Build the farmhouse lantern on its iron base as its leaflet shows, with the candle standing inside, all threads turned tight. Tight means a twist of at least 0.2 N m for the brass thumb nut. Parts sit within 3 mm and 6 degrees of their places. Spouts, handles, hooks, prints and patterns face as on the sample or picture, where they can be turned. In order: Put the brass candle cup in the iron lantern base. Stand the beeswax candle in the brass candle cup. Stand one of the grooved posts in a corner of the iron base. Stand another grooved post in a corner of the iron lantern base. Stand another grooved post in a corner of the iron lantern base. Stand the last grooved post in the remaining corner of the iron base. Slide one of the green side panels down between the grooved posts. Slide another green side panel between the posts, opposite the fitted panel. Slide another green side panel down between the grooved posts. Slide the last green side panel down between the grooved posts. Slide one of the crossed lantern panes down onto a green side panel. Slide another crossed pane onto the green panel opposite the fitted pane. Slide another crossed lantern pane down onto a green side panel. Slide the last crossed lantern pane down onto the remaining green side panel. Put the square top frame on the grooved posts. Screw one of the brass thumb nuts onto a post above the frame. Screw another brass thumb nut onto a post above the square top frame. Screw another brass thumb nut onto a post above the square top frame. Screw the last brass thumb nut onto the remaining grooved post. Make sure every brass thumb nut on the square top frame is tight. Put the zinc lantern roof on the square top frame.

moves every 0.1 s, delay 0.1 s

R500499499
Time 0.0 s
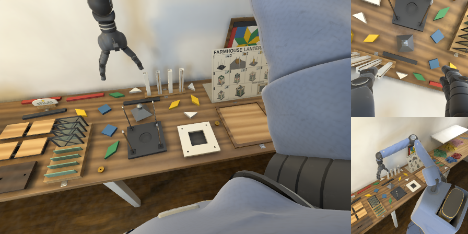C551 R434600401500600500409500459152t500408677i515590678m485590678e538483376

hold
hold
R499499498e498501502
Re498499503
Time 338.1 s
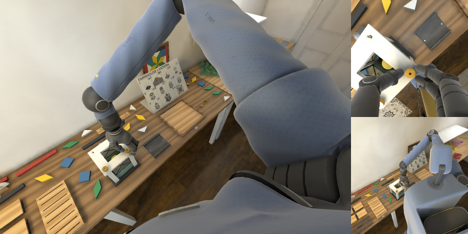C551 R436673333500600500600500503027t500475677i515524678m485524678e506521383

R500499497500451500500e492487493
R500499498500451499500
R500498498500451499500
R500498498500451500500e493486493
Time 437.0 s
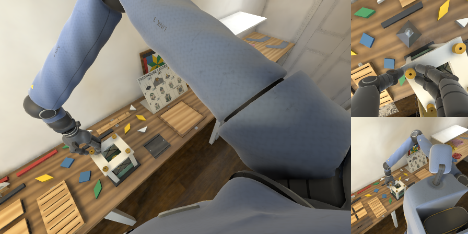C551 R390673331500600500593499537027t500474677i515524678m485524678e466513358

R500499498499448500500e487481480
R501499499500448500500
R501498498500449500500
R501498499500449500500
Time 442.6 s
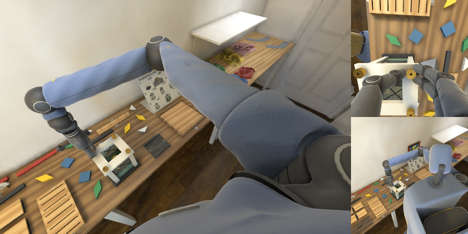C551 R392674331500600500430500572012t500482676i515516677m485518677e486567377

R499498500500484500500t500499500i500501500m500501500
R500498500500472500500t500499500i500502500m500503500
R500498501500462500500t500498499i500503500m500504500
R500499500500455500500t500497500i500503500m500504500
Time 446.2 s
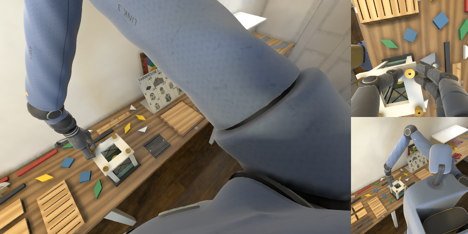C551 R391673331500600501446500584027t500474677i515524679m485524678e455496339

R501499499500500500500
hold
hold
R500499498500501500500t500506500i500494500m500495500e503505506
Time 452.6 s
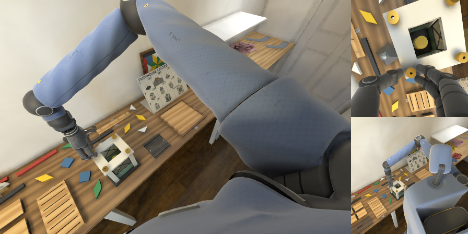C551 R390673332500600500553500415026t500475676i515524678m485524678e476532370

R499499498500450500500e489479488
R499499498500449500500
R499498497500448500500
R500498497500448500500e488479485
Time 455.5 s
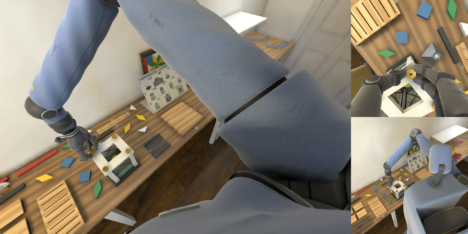C551 R391673330500600500494500600013t500482675i515517677m485518678e466511357

R499499498501551500500i500488495m500483493
R500499498500550500500t500517492i500489496m500484494
R500499499500550500500t500516493m500485494e508524512
R500499499500551500500i500490496
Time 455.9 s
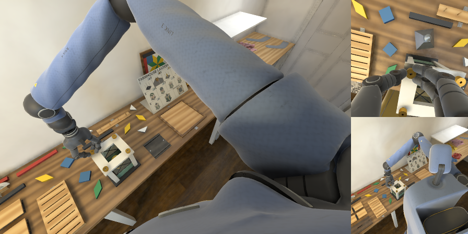C551 R391674331500600500566500576012t500483675i515516677m485517677e472522365

R500499498501551500500
R500499498501551500500t500515493
R501499498500551500500e508523509
R501499498500550500500
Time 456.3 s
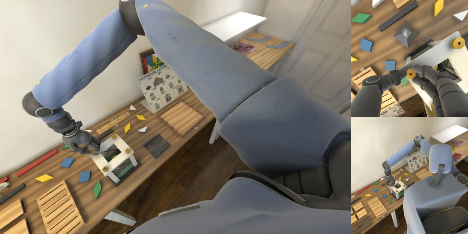C551 R390674331500600500600500507012t500482675i515516677m485517677e475532369

R501499498500548500500m500486495e505515505
R501499498500545500500
R501499498501543500500t500517492i500490496m500486494e504515504
R500499498501544500500
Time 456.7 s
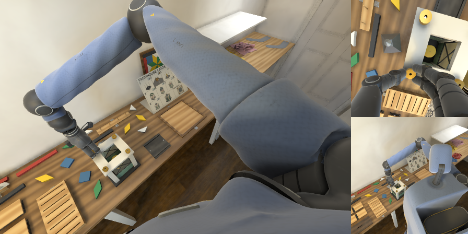C551 R391674332500600500580500440012t500482675i515515676m485517677e478539372

R500499498500546500500
R501499498500547500500
R501499497500548500500
R501499497500549500500
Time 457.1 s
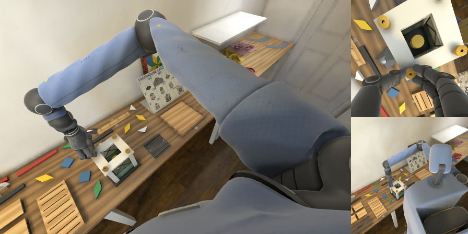C551 R391674332500600500522500402012t500482675i515515676m485517677e481548375

R501499497501549500500t500518492i500490496m500485494e502516502
R501499497501548500500
R501498497500548500500
R500499497500548500500m500484494e504517501
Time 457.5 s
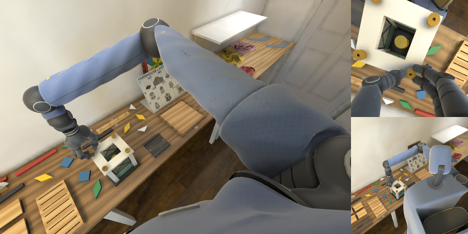C551 R392672332500600500450500413012t500482675i515515676m485517677e484554376

R500499497500548500500
R500499496501549500500
R500499496501549500500e501516499
R500499496500547500500e500512499
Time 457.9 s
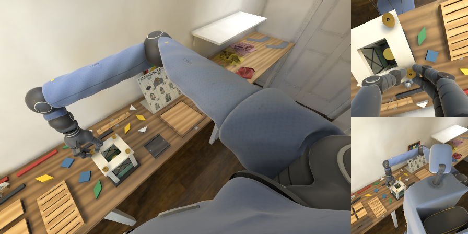C551 R392674331500600500405500470012t500482675i515515676m485517677e485563377

R500499497500544500500e499497500
R500499497500543500500e496493499
R500499497500545500500
R500499497500548500500
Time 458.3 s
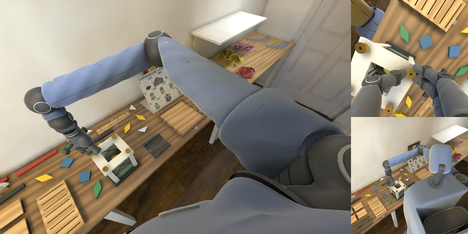C551 R392673331500600500407500537012t500483675i515516676m485517677e485563377

R500499497500536500500t500516493m500484494
R500499498500516499500
hold
hold
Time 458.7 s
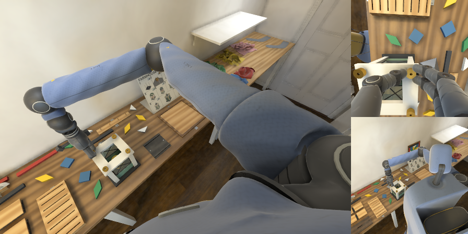C551 R391673330500600500431500572012t500483675i515516677m485517678e486568376

R500498499500497500500t500511495i500493497m500489496e498492500
R499498500500494500500t500503499i500498499m500497499e496481500
R499498500500484500500t500499500i500501500m500501500
R499498500500471500500t500498500i500502500m500503500
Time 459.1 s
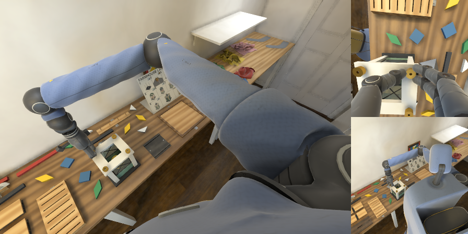C551 R391673331500600500426500567014t500481676i515517677m485518678e485564376

R499498500499461500500t500498500i500503500m500503500
R499498500499456500500t500498500i500503500m500503500
R500499500500454500500t500499499i500502500m500502500
R500499500500453500500e497482499
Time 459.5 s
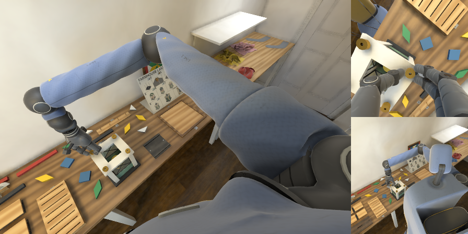C551 R391673331500600500402500522020t500478676i515520677m485521678e484559376

R499499500500452500500
R499499499500452500500i500501500m500501500
R499499499500451499500t500499501
R499498500500451499500m500501500e492480495
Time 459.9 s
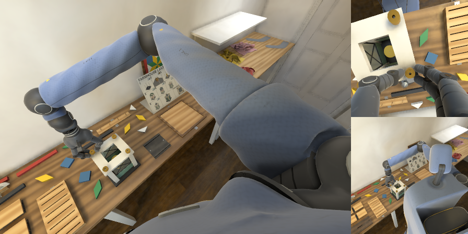C551 R391673331500600500418500443022t500477675i515521677m485522678e482552376

R499499499500451500500i500501501
R499499499500451500500t500499500i500502501m500501500
R499499499499451500500t500499500e494482495
R498498499499451500500
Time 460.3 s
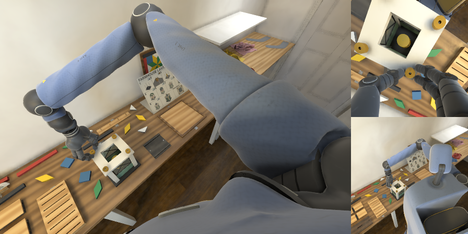C551 R391674332500600500479500402024t500476676i515522678m485523678e480543374

R498498499500451500500t500499500i500501500
R498499499500451500500e490480491
R499499499500451500500
R499498498500450500500
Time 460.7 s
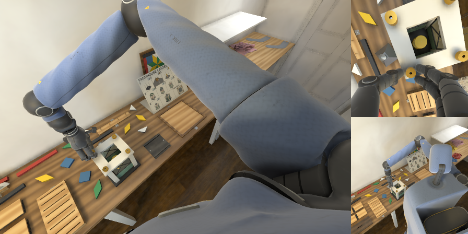C551 R390674332500600500551500414026t500475676i515523678m485524678e476534370

R499498498500449500500e489478488
R500499498500449500500
R500499498500449500500
R500499498500449500500e489479486
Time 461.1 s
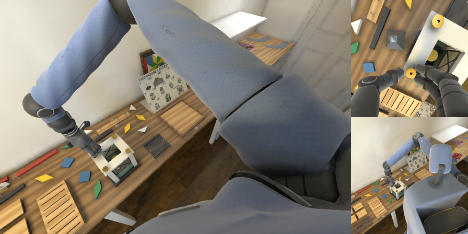C551 R390673331500600500597500475026t500475676i515523678m485524678e472523365

R500498498500448500500
R500498497499448499500
R500498498499449499500e488480483
R500499498500449500500
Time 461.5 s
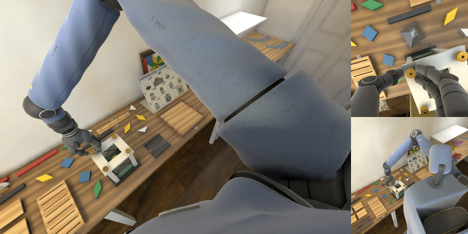C551 R390673331501600500586499551026t500475676i515523678m485524678e466513358

R501498499500449501500
R501498499500448500500e487482480
R501499499500448500500
R501499498499449500500e485483476
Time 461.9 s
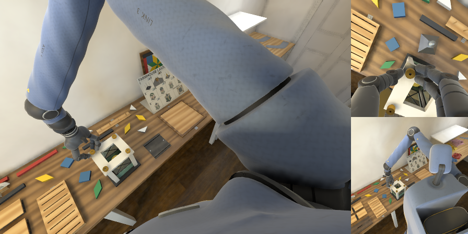C551 R390673331500600501524499597026t500475676i515524678m485524678e461504349

R501498499499452500500
R501498499500456500500e491492486
R501499499500464500500
R501499500500480500500
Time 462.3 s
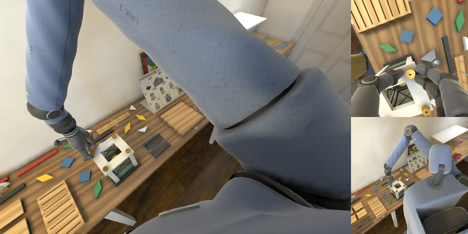C551 R391673331500600500456500590026t500475676i515524678m485524678e456497340

hold
hold
R501500498i500499500m500499500e504508509
R502502498500501500500t500503500i500496500m500496500e506511513
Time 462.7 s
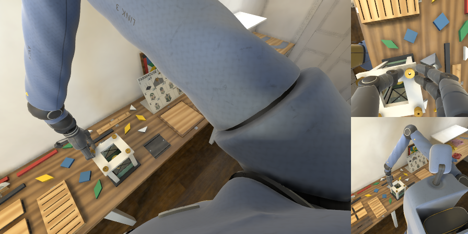C551 R391673331500600500446500584026t500475676i515524678m485524678e454495338

R502501499500503500500e506512513
R501500499500506500500t500503501i500496501m500496501e508513516
R500500498500516500500t500503500i500496500m500496500e517526531
R499500497500528500500t500501500i500495500m500495500e524539542
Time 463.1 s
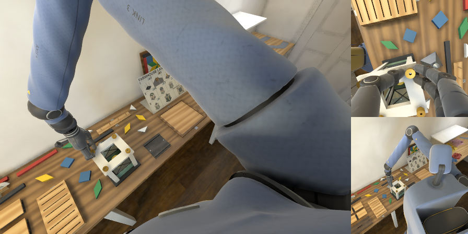C551 R391674331500600500453500588019t500478676i515519678m485520678e458499344

R500501499500540500500t500498500i500495500m500499500e521538536
R500501499500548500500i500495500
R500501497500550500500t500501500i500499500m500499500
R500501497500551500500t500511497i500494497m500491497
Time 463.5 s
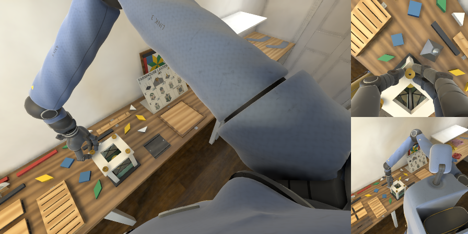C551 R391674331500600500513500599017t500477676i515514678m485519678e466512358

R499501497500552500500t500522491i500486493m500483493
R499501498500552500500t500529486i500478489m500476489
R500500498500551500500t500527487
R500500498500551500500i500478490m500476490
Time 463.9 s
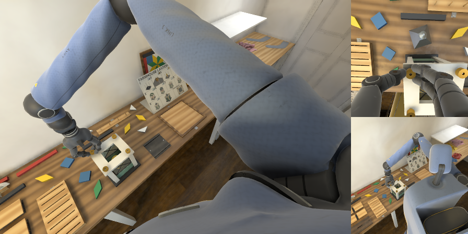C551 R390674331500600500579500562011t500482675i515513677m485517677e472523365

R500500498500538500500t500526487m500477491e505518507
R500500498500517500500
hold
hold
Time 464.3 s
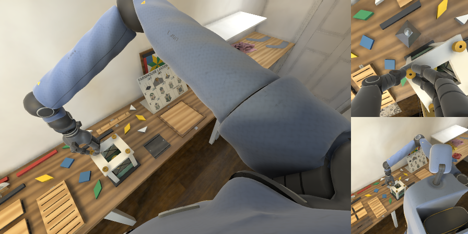C551 R390674331500600500597500523011t500482675i515513677m485517677e474530369

R500500498500509500500
R500500498500518500500
R500500498501526500500
R499500498501532500500
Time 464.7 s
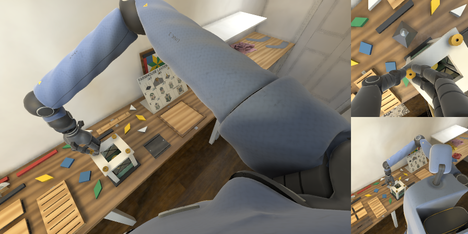C551 R390674331500600500600500510011t500482675i515513677m485517677e475532370

R499500498500534500500
R499500499500534500500
R499500499501535500500
R499500499501534500500e503514503
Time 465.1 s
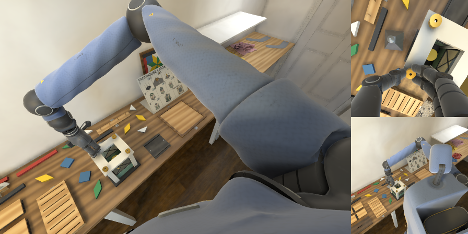C551 R390674332500600500590500456011t500482675i515513677m485517677e478539372

R499500498501529500500
R499500498501523500500
R499500498501520500500
R499500499501520500500
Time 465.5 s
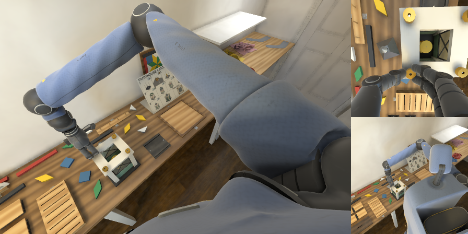C551 R390673332501600500565499424011t500482675i515513677m485517677e479543374

R499500499501520501500
R499500499501520501500
R499500499501521500500
R498500499501521500500e497497498
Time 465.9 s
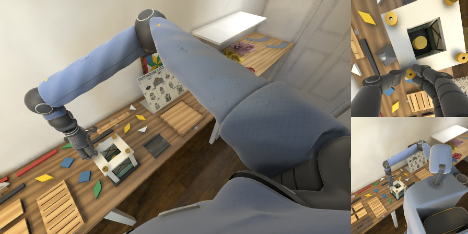C551 R391673332500600500540500408011t500482675i515513677m485517677e481547375

R498500499501520500500e494487496
R499500499501520500500
R499500499501520500500
R499500499501520500500
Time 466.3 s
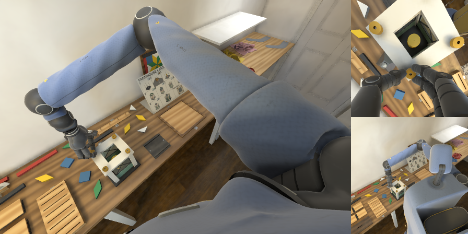C551 R391674332500600500511500401011t500482675i515513677m485517677e480546375

R499500499501521500500e500507500
R499500499501521500500e498495499
R499500500501520500500e494487496
R498500500501520499500
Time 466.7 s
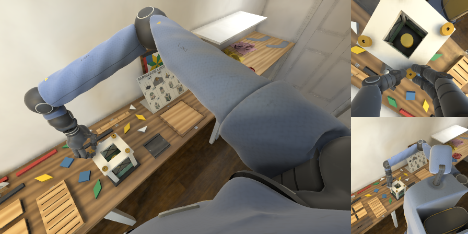C551 R391673332500600500481500402011t500482675i515513677m485517678e481546375

R498500500501521499500
R499500500501520500500
R499500500501515500500
R498500500501511500500
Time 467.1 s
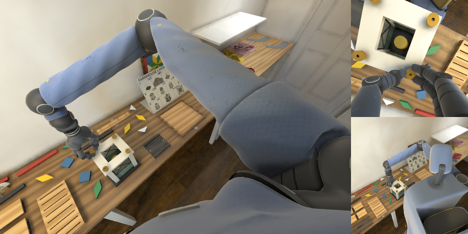C551 R391674332500600500457500410011t500481675i515512677m485518678e481547376

R499499499500499500500i500481491m500475490
hold
hold
hold
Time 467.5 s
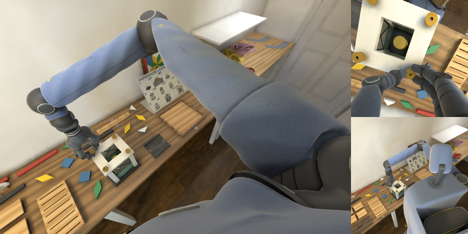C551 R392674332499600499455499411011t500482675i515512677m485518678e482548376

hold
R500499498501505500500
R500499498501509500500
R500499498500510499500
R499499498500510499500e496494498
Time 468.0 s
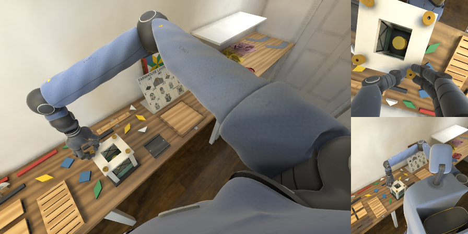C551 R392674332499600500449499414011t500482675i515512677m485518678e483549376

R499499499500511500500e493485495
R499499499501511500500
R499499499501508499500i500484492m500474488
R499500500500505499500i500486493m500473488
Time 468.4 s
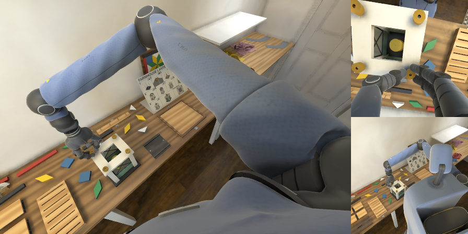C551 R392674331499600500437499422009t500482675i515509676m485519678e481545375

R499500500500504500500i500488494
R499499500501504500500
R499499500501504499500
R498499500500504499500
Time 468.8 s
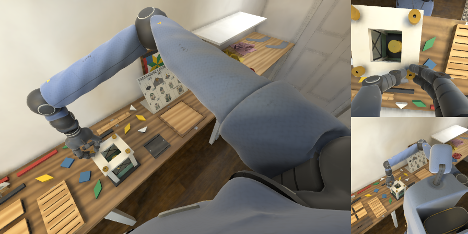C551 R392674331499600500432499426009t500482675i515507676m485519678e482546375

R499500500500506500500
R499500500501509500500
R499499500501510499500i500490495m500472487
R499499500501510499500e497502500
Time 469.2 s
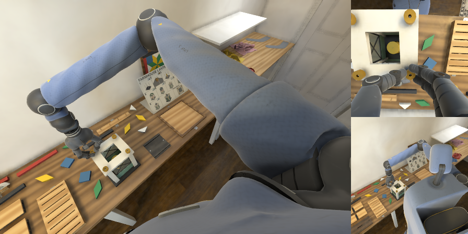C551 R392674331499600500426499432008t500482675i515506675m485519678e482547376

R498500500501508500500
R498500500500506500500
R499499500500505499500i500493496m500471487
R498499500500504499500
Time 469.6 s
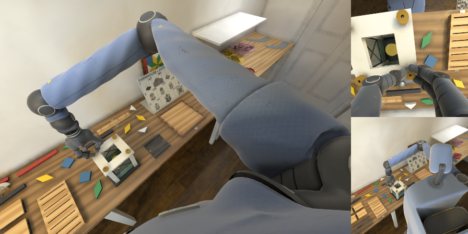C551 R392674331499600500419499441008t500482675i515505675m485520678e482549376

R498499500501504500500
R498499500501505500500
R498499500500505500500t500526487i500496499m500470487
R498500499500504500500i500500502m500469486
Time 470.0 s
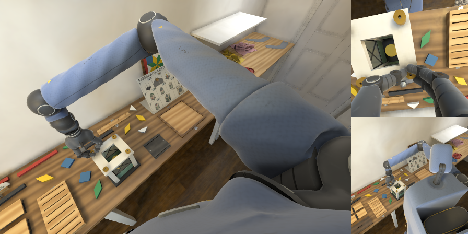C551 R392674331499600500416499445005t500483675i515501672m485519678e482549376

R498500499501503499500
R498500499501503499500
R498500499500504500500t500526486i500502501
R499500499500505500500
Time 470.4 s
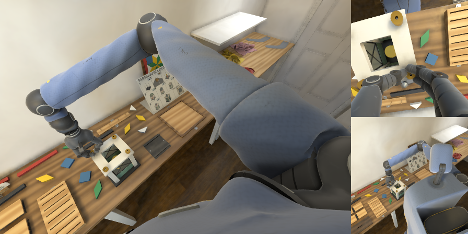C551 R392674331500600500414500449004t500483675i515501673m485519678e482550376

R499500499501507500500
R498500499501508500500i500503502m500468485
R498500499501505500500
hold
